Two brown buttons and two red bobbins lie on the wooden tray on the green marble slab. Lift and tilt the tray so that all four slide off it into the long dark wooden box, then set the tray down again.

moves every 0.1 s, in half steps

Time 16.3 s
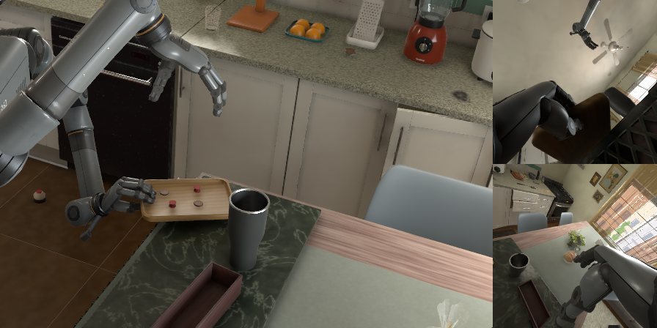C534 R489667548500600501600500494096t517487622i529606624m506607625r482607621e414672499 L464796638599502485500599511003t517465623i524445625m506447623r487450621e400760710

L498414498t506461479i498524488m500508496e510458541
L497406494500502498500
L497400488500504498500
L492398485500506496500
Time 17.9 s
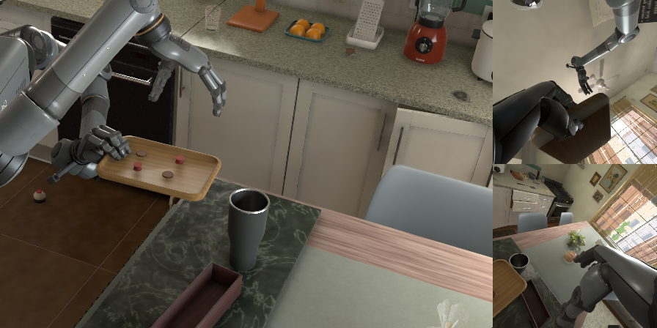C534 R489667548500600501600500494096t517487622i529606624m506607625r482607621e414672499 L449737596580502439505599510003t517465623i524445625m506447624r487449621e415744717

L477506410500532498500
L477516410500532500500r501507496
L479536418500530500500
L484560427500526500500
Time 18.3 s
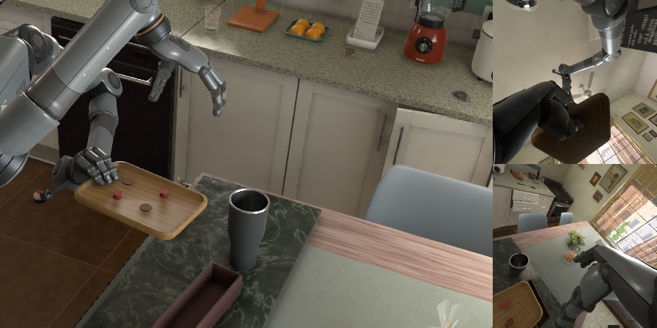C534 R488667548500600501600500494096t517487622i529606624m506607625r482607621e414672499 L443742577564502423507599508003t517465623i524445625m506447624r487450621e424750705

L490576441500522498500
L493584450500518498500
L494588458500516500500
L492592465500514500500
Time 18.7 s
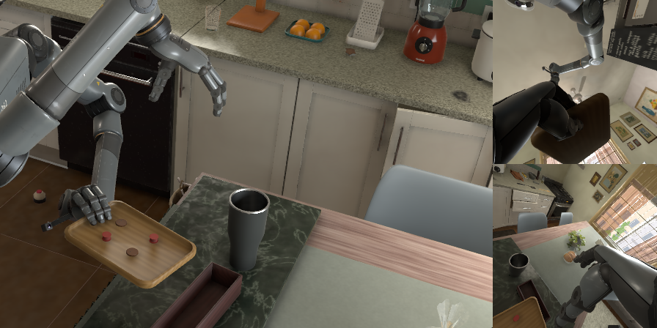C534 R489667548500600501600500494096t517487622i529606624m506607625r482607621e414672499 L441761566553502415508599507003t517465623i524445625m506447624r487450621e428755693

L495590472500510500500
L496586480500506500500
L497574490500504498500
L498558496
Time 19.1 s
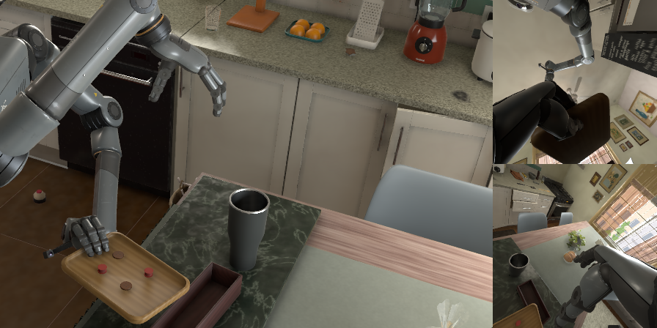C534 R489667548500600501600500494096t517487622i529606624m506607625r482607621e414672499 L441779562549501413509599506003t517465623i524445625m506447624r487450621e427760683

L498544500
L500528502
L500514500
hold
